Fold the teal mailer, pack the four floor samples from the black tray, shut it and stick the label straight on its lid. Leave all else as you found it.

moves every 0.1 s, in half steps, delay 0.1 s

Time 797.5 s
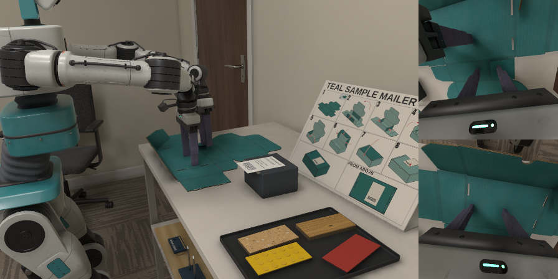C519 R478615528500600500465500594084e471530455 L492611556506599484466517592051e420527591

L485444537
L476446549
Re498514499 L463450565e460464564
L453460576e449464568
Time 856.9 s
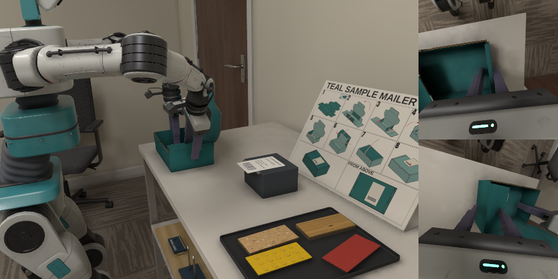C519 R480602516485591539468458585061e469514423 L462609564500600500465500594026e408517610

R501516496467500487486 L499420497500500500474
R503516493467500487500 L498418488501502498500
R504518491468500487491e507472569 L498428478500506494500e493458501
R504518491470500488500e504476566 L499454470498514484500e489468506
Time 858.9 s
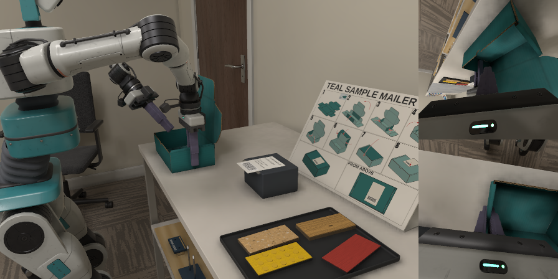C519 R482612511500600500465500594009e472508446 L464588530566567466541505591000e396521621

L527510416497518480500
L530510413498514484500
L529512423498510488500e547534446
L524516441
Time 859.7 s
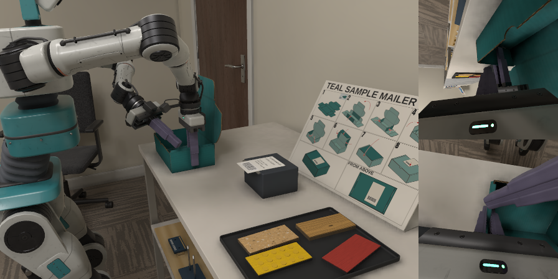C519 R482612511500600500465500594009e471508447 L472593507570557457552500585000e410534606

hold
R497506501502500501497 L499506502
R497506501502500501505 L499510502
L501514503
L501514503
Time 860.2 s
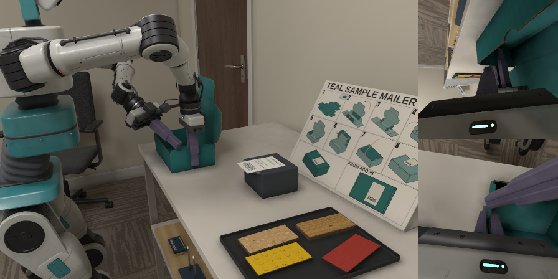C519 R482612511500600500465500594009e472508446 L472594507570558457552500585000e409535606

L499520504
L496528505
L493538506
L494544510
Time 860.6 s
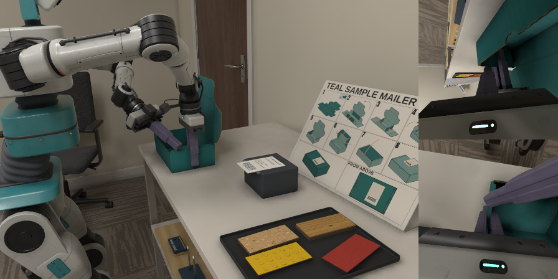C519 R482612511500600500465500594009e472508447 L472595506571555456553499585000e408538607

R498510499 L494552510
R498516499 L491558512
R498522499 L491560512e502508494
R497528501 Le505504493
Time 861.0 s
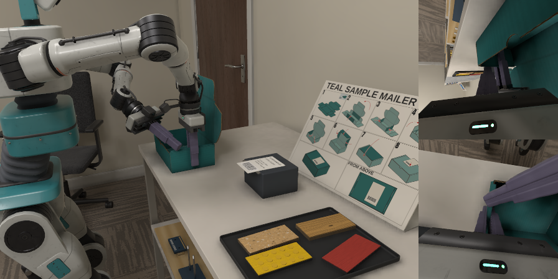C519 R482612511500600500465500594009e472508447 L472595506573552455553498585000e407541607

R497530501
R498532499
R498532499
hold
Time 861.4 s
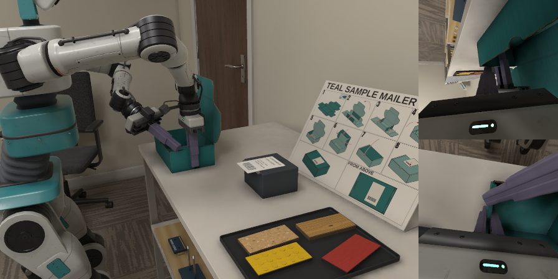C519 R482613511502600500465501594010e472509447 L471595506573551455554498584000e407541607

R498528499500500504500
hold
hold
R498520499 L496532520
R498514499 L496508526507494516500
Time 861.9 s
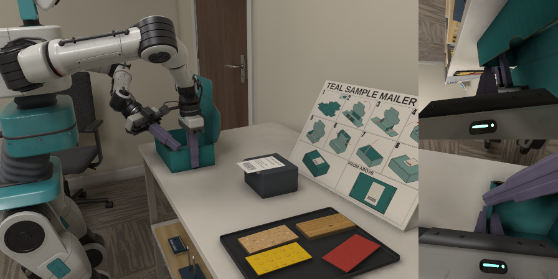C519 R482613511501600500465501594009e472509447 L471595506573551454554499584000e407540608

R498506499 L495486535505494515500e503448514
R498500499 L491462544504494512500e494432526
R498498499 L480456565503490514500e475428542
L470468587503486519500e456434551
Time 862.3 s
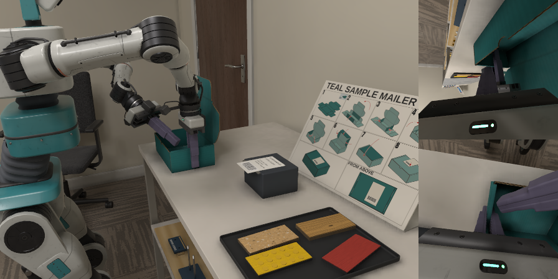C519 R482613511500600500465500594009e472509447 L469590515570559459549501587000e404529614

L461476597503484525500e448428550
R500500500e500498500 L460480596504482527500e444426544
R505500487e499494491 L458486589505484530500e445428534
R511500472 L456492584507484535500
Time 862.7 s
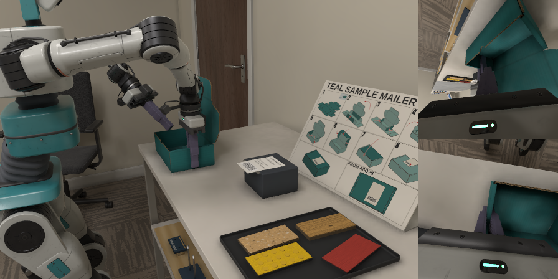C519 R482613511500600500465500594009e472509447 L462585533564570468539506592000e394517622

R518500455 L457492580507482535500
R521500446e497508447 L456492577507482535500
R522500444e496518440 L456494577507484535500
R522500444500498500500 L456494577507484535500
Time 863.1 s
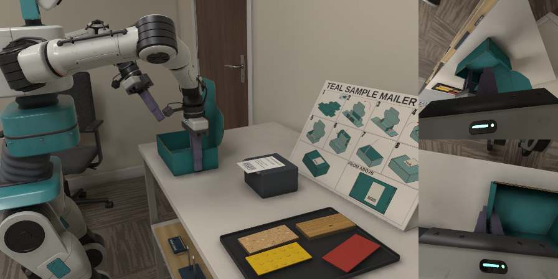C519 R486613501500600500465500594009e471510435 L451582552545587480523510597000e381503628

R519502454 L456492577507484537500
R515500467500500500519 L456492577507484537500
R507500483 L457492575507484535500
R502500494 L457492575508484533500e482486502
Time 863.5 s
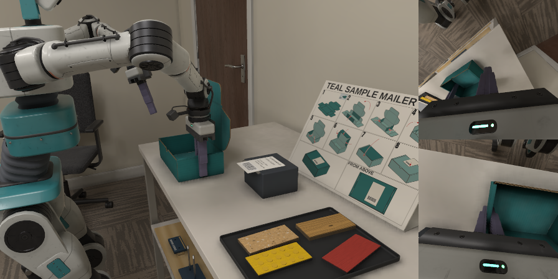C519 R489613492500600500464500593009e470511429 L443580567526596487511511599000e375501630

L463494567507486531500
R500498500 L470496555507488526500
R500480500 L483498532504492517500
R500456500
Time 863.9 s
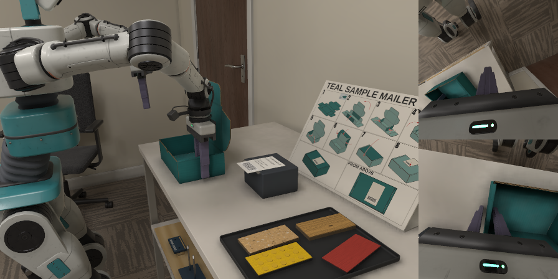C519 R490612492500600500464500593028e469510428 L434578581504600493497507600000e372499630

R500434500e492468488 L499500502
R498420499500500500472e488456487
R493414497500496500500
R483418495502490501500
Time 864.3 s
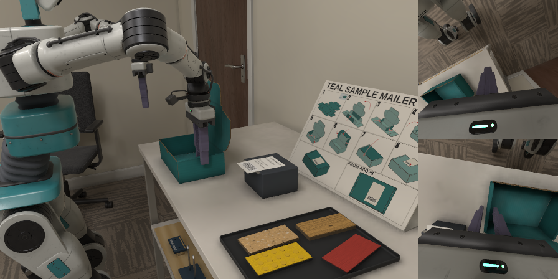C519 R490599492500600500464500593028e468504425 L434578582503600493497507600000e372499630

R467436491504480501500
R451454487504472501500
R446466485506468502500
R446470485506468502500
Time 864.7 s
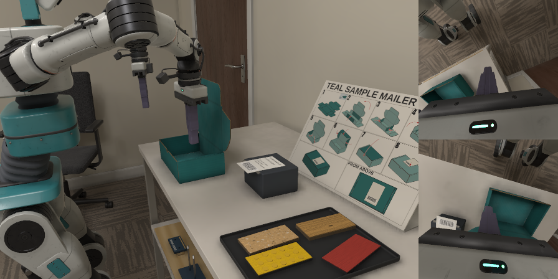C519 R483584490500600503451497587000e464498418 L434578582503600493497507600000e372499630

R451474487506472502500e481492471
R461480491503478503500
R478488496501488503500
hold
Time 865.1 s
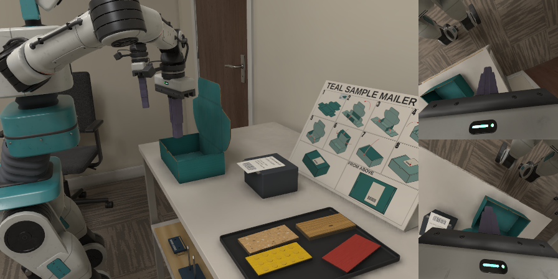C519 R472578487497600507433493574000e459497410 L434578582503600493497507600000e372499630

hold
hold
hold
B500500504
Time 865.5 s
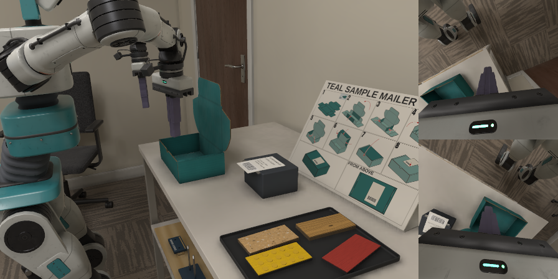C519 R472578487497600507433493574000e459497410 L434578582503600493497507600000e372499630

B499500511
B498500519
B496500526
B496500533
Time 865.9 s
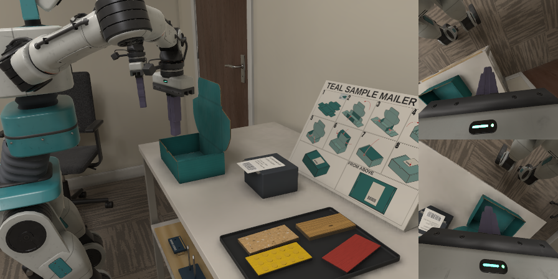C519 R471578492497600506429493570000e463497415 L429578585503600494492507599000e364499630

L497500501 B495500541
B494500548
R499500502 B494499553
B493499559
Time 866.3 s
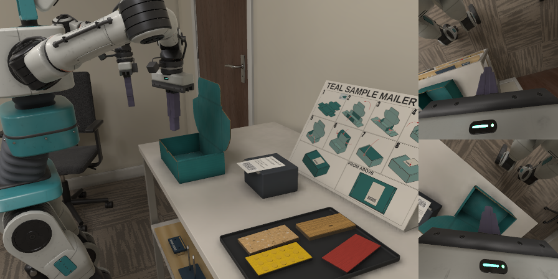C519 R469578505496600506421493562000e469497425 L415578592504600494480507598000e349499629

B492500564
B492500569
R499500502 B492499573
B491499577
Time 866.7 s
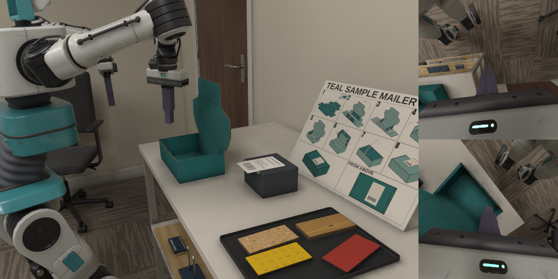C519 R461578528495600505409493542000e480497452 L389578600505600495458507590000e313499620

L500500500 B491499579
B491499581
B490500582
B490500583
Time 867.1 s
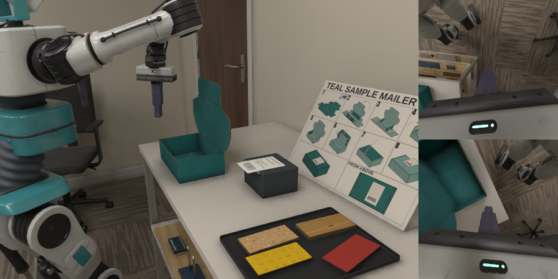C519 R447578550494600503402493518000e484497481 L359578602506600496437507577000e281499603

B490499582
B490499581
B491499580
B491499578
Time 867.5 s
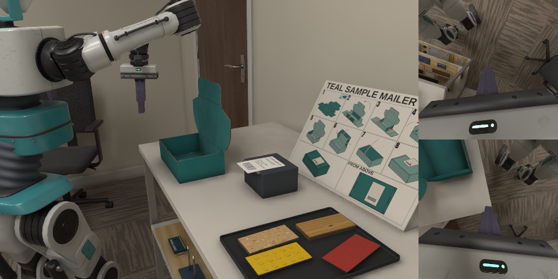C519 R431578565493600502400493497000e482497503 L333578597507600498422507562000e260499584

B491499574
B492500570
B493500566
B493500562
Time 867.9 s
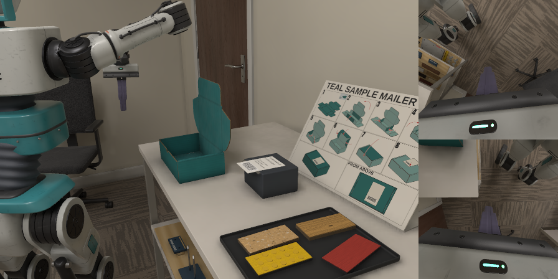C519 R408578578493600500404493472000e472497534 L306578586507600500409507541000e236499551

B493500556
B494499549
B495499543
R502500500 B496500537
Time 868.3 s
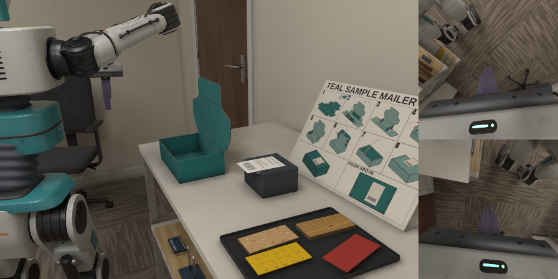C519 R394578583493600499409493459000e465497547 L292578576507600501404507528000e228499534

B497500529
L500500500 B497500521
R502500500 B498500514
L504500503
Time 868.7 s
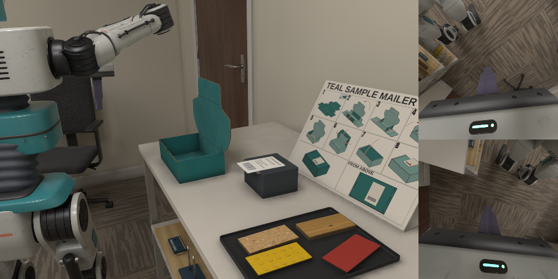C519 R386578585493600499413493452000e459497555 L285578569507600501402507520000e224499521

R502500500 B494500497
B483500488
B468501479
B456501470
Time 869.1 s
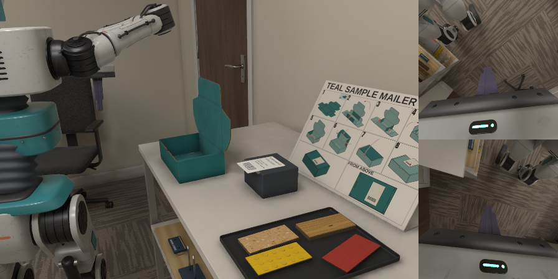C519 R390578577493600498411493454000e462497546 L289579565507600500403507522000e226499517

R500498496 B447502464
B442502460
B440502459
B443502461
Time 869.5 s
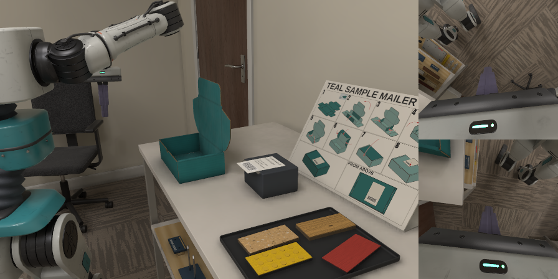C519 R402578551493600499407493464000e469497518 L300579549507600500406507532000e232499510

R500500500 B450502466
L500502502 B461501473
B473501481
B487500490
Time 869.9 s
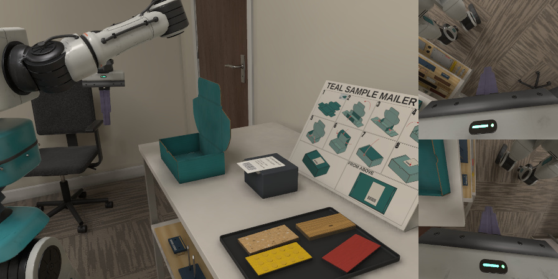C519 R412578523493600501404493473000e475497478 L310578532507600500409506542000e239499499

R498502504 L498502502 B499500494
B505500490
B508500480
R502500498 B510500469
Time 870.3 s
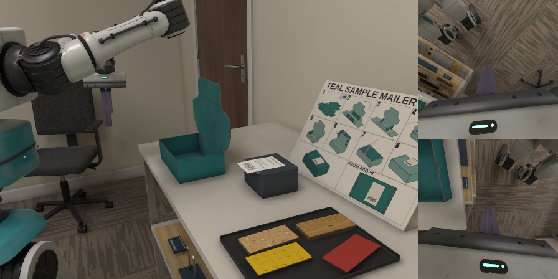C519 R414578523493600500403493476000e476497477 L312579534507600499410507544000e240499501

B512499459
L502500502 B515499451
R502500500 B518499443
B520499437
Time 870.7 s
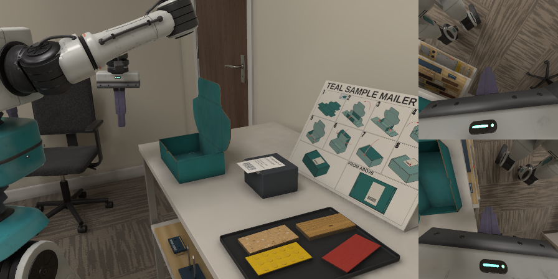C519 R429578519493600502401493491000e483497463 L330578546507600498418507557000e255499526

B521499431
L502500499 B523498426
B524498423
R502502499500502500500 B525498421
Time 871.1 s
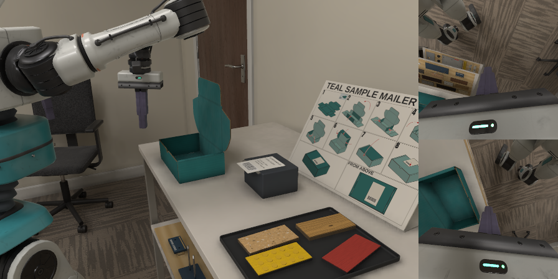C519 R446578511493600503401493510000e488497448 L355578557506600497431507572000e273499547

B525498420
L500500500 B525498421
B525499423
B524499426
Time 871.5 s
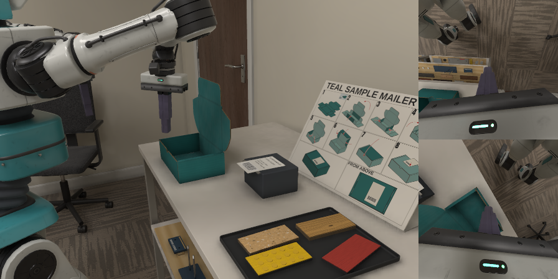C519 R466578497494600505406493535000e491497425 L388579563505600495450507586000e306499574

B522498430
B520498436
R500498500 B518499442
B516500450
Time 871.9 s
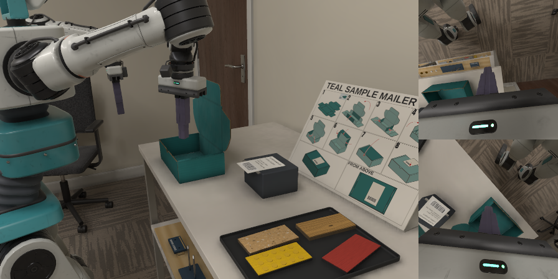C519 R480578479495600506417493555000e488497401 L420579562504600494471507596000e348499592

L497500500 B513500458
B510500467
B507499477
R499500502500498500500 L499500502 B504500487
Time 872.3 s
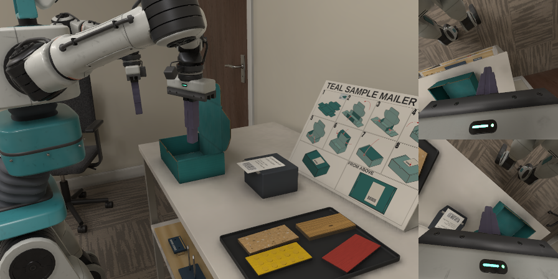C519 R485578471496600506423493563000e486497394 L432579559503600494481507598000e363499596

L498500503
hold
hold
hold
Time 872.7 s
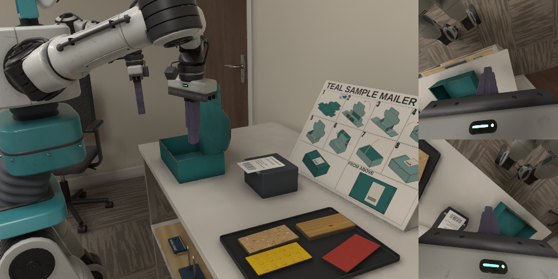C519 R485578470496600506423493563000e485497392 L434579559504600494482507598000e366499597

hold
hold
R520500486500504500540
R543500470499510497540
R563502456500514496540
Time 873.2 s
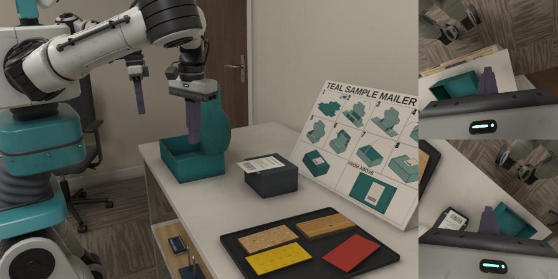C519 R489578468496600506424493565000e484499389 L434579559504600494482507598000e366499597

R573502450500516496540
R578504446500518496540
R581506445500518496533e486512469
R582510444500516496500e487508474
